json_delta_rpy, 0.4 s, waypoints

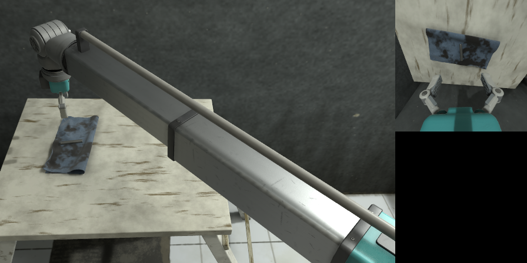R 834 720 850, 0 -1 -100, -99 -16 0, 70. Camera 5 486 1524, 73 -10 -67, -7 -100 6

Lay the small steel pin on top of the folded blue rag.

{"done": true}
